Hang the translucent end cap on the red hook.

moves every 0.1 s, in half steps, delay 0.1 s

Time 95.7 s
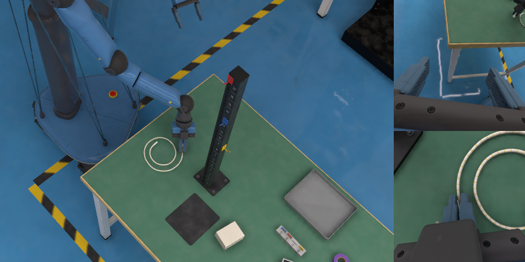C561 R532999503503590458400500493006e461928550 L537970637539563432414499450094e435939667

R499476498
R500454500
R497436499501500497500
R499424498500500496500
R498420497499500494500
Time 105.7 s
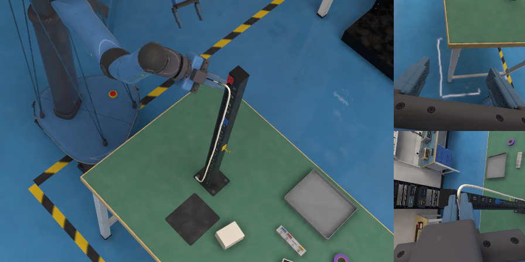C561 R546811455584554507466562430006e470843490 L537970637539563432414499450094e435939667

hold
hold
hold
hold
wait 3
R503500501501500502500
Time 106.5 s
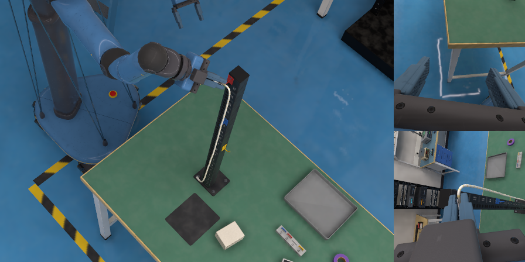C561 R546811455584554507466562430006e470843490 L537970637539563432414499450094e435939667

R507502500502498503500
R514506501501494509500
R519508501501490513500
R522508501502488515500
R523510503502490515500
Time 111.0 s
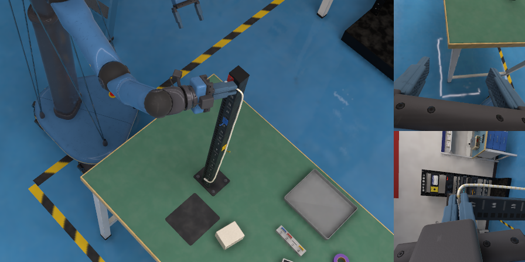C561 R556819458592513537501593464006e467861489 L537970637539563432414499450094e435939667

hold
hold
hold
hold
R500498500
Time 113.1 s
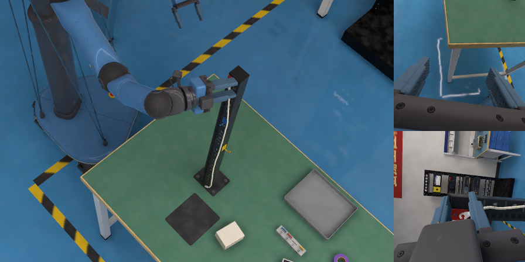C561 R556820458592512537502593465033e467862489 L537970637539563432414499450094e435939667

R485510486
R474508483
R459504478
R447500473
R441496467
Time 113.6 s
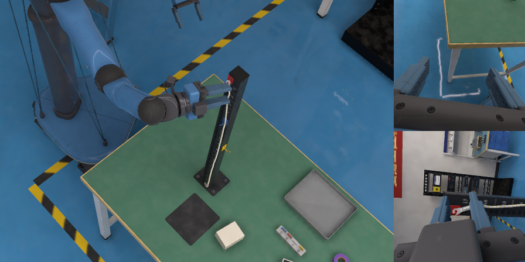C561 R547821452592512537502593465033e462863486 L537970637539563432414499450094e435939667

R437496463
R437494460
R444496464
R455496471
R466496478
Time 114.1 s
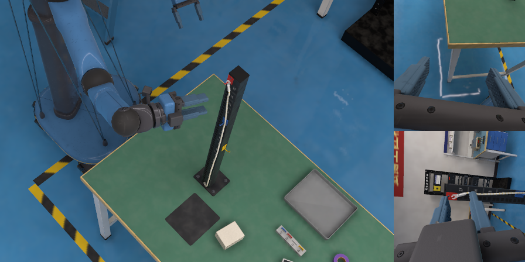C561 R531820443592512537502593465033e452860481 L537970637539563432414499450094e435939667

R477496485
R487498494
hold
hold
hold
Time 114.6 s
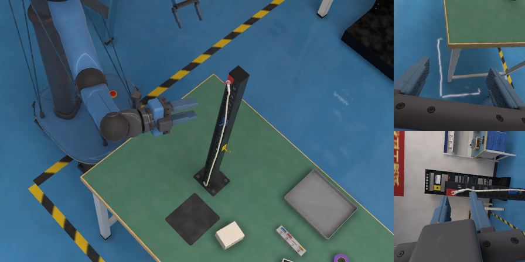C561 R528820440592512537502593465033e450858480 L537970637539563432414499450094e435939667

hold
hold
hold
hold
hold
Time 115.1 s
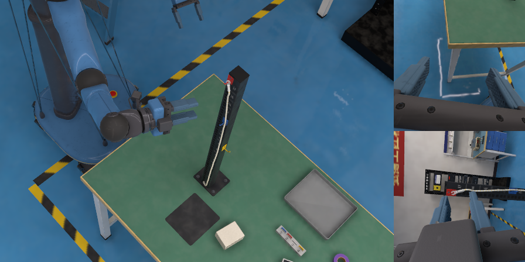C561 R528820440592512537502593465033e450858480 L537970637539563432414499450094e435939667

hold
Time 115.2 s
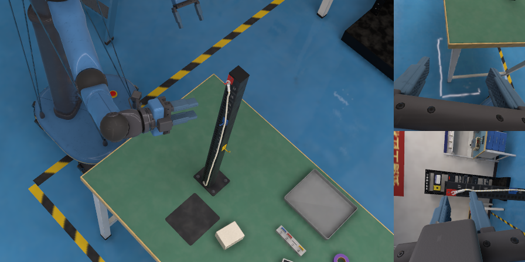C561 R528820440592512537502593465033e450858480 L537970637539563432414499450094e435939667

hold
hold
hold
hold
hold
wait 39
done
